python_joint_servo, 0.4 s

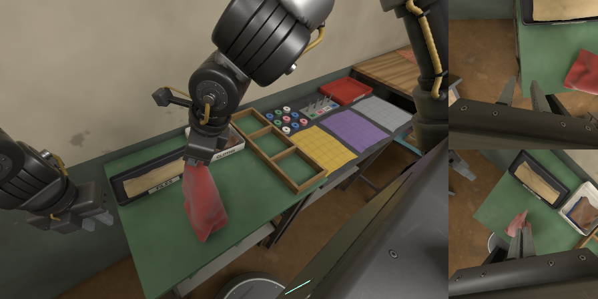R joints 137 -3 -109 116 -50 16 -15, 418 46 272, 26 14 -96, 73 -67 10, 2. L joints 113 45 -111 119 -70 15 -36, 463 271 162, -1 -14 -99, -34 -93 14, 30. Torso joints 754. Base. Camera 161 175 615, 52 -43 -74, -60 -80 5
right.servo_j([2.398, -0.057, -1.906, 2.024, -0.872, 0.281, -0.268])
right.gripper.move(0.002)
left.servo_j([1.978, 0.794, -1.941, 2.080, -1.229, 0.258, -0.632])
left.gripper.move(0.030)
torso.move(0.754)
base.move(0.000, 0.000, 0.000)

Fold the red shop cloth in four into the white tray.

right.servo_j([2.314, -0.003, -1.951, 2.093, -0.862, 0.220, -0.241])
left.servo_j([1.977, 0.790, -1.940, 2.080, -1.229, 0.258, -0.628])
